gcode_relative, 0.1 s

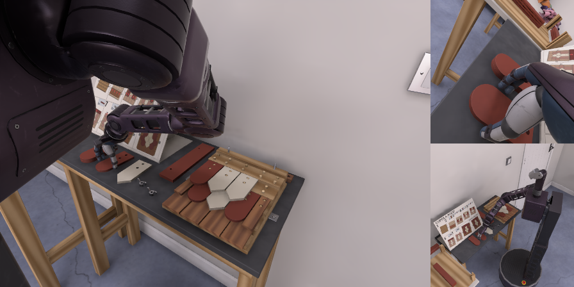R 430 145 17, 0 0 -100, 45 89 0, 60, tips 13 3 105, 20 76 106, 5 76 105, -8 34 56, -18 33 50. Base. Camera -153 -272 475, 86 11 -50, 16 -98 6

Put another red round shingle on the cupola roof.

G91 G1 X0.2 Y0.3 Z-1.6 A0.0 B0.0 C0.0 S60.9
